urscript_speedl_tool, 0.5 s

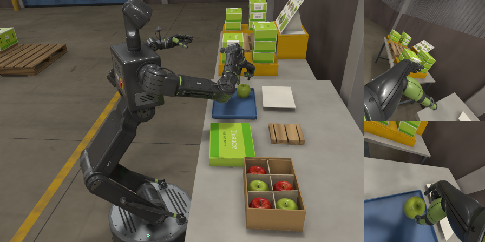R 302 743 1707, -2 100 0, 80 2 61, 43, tips 15 7 125, 15 87 125, 6 43 74, -10 40 66, -21 39 60. L 8 604 2006, 95 22 -24, -28 18 -94, 96, tips 15 12 123, 21 -106 124, 4 -106 125, -13 -107 122, -28 -104 102. Base. Camera 1693, -3 50 87, 100 5 0

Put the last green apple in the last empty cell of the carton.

speedl(in_tool([-0.001, -0.001, 0.002, 0.00, 0.00, 0.00]), a=5) # right
rq_move(139) # right
set_thumb([0.000, 0.000, 0.000]) # right
set_index([0.000, 0.000, 0.000]) # right
set_middle([0.000, 0.000, 0.000]) # right
set_ring([0.000, 0.000, 0.000]) # right
set_little([0.000, 0.000, 0.000]) # right
speedl(in_tool([0.000, 0.000, 0.000, 0.00, 0.00, 0.00]), a=5) # left
rq_move(0) # left
set_thumb([0.000, 0.000, 0.000]) # left
set_index([0.000, 0.000, 0.000]) # left
set_middle([0.000, 0.000, 0.000]) # left
set_ring([0.000, 0.000, 0.000]) # left
set_little([0.000, 0.000, 0.000]) # left
set_base([0.000, 0.000, 0.000])
